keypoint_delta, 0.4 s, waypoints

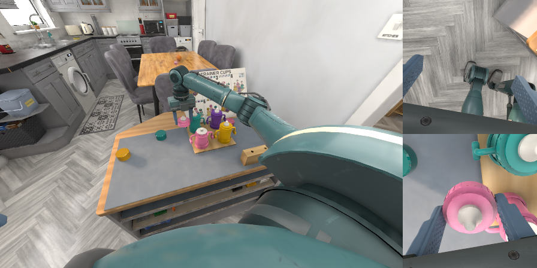R -86 376 530, -1 100 0, 93 1 37, 61. L -460 314 49, 0 100 -1, 71 1 70, 110. Base. Head -38 41. Camera 513, 0 66 75, 100 0 0

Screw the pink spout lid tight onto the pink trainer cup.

R520485490551501466449499534 L501499501500500499499499499 B500500499 E501500
